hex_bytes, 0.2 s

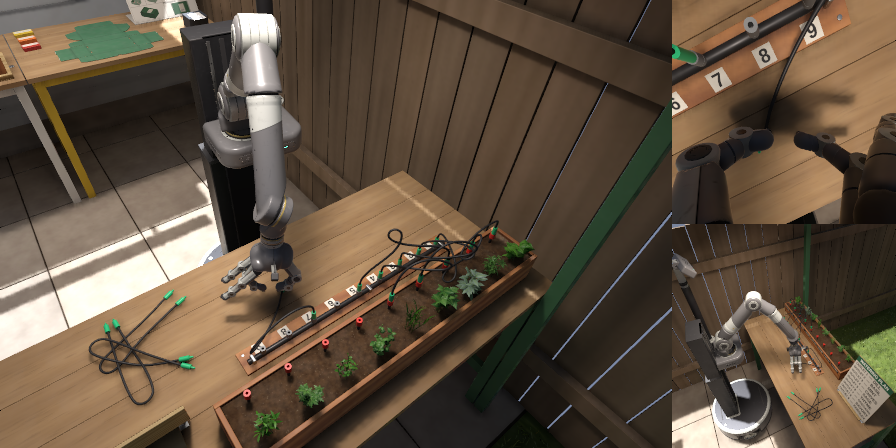R -144 989 727, -7 99 -13, -99 -9 -13, 24, tips 0 -25 157, 30 123 159, 0 22 160, -30 125 157. Base. Camera 1873, 3 70 71, 100 -4 0

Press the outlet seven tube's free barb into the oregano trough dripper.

7E87E87CD7FD7F080CD81800800800800800800800800800800800800800800800
